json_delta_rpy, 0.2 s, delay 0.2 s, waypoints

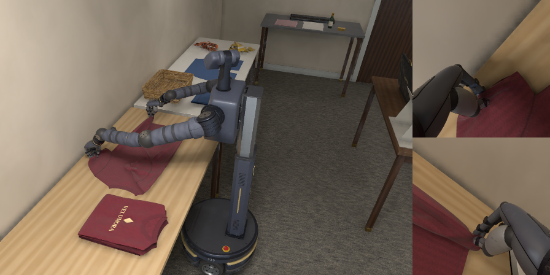R 588 -261 85, 22 -1 -97, 97 -3 22, 0, tips 15 34 124, 21 49 125, 7 49 126, -12 47 121, -28 49 109. L 765 172 15, 0 0 -100, -96 29 0, 0, tips 16 -36 124, 21 -50 125, 8 -49 126, -13 -47 121, -28 -48 109. Base. Camera -228 1577 1254, 18 -81 -56, -97 -25 4

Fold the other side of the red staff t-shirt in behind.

{"right": {"position": {"x": 1.1, "y": 0.2, "z": -1.2}, "rotation": {"roll": 0.0, "pitch": 0.7, "yaw": 0.1}, "thumb": {"thumb_x": 4.1, "thumb_y": 33.2, "thumb_z": -15.1}, "index": {"index_x": -2.2, "index_y": -19.4, "index_z": -9.4}, "middle": {"middle_x": -2.0, "middle_y": -11.1, "middle_z": -5.9}, "ring": {"ring_x": 0.0, "ring_y": -0.1, "ring_z": 0.0}, "little": {"little_x": 0.0, "little_y": 0.9, "little_z": 0.9}}, "left": {"position": {"x": -4.3, "y": 1.1, "z": 27.1}, "rotation": {"roll": -0.1, "pitch": -0.2, "yaw": 0.4}, "thumb": {"thumb_x": 4.2, "thumb_y": -34.3, "thumb_z": -17.6}, "index": {"index_x": -2.0, "index_y": 19.0, "index_z": -9.2}, "middle": {"middle_x": -2.8, "middle_y": 10.6, "middle_z": -6.0}, "ring": {"ring_x": 0.0, "ring_y": 0.1, "ring_z": 0.0}, "little": {"little_x": 0.1, "little_y": 0.0, "little_z": 0.0}}, "base": {"forward": -0.1, "left": 0.0, "turn_left": 0.0}}
